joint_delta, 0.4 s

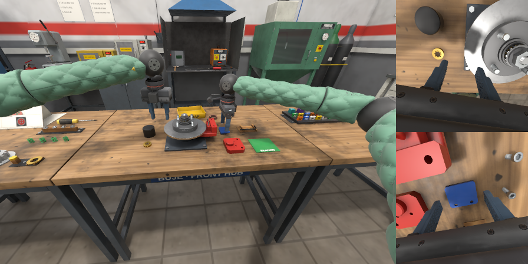R joints 97 46 -91 101 95 -93 -35, 798 -217 43, 0 0 -100, 100 0 0, 78. L joints 103 38 -87 106 -78 97 -123, 732 95 138, 0 -1 -100, -20 -98 1, 52. Torso joints 479. Base. Head -6 31. Camera 153 -10 410, 85 -9 -53, -10 -99 0

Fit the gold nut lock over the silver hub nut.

L466573474553460467419500 B500500500
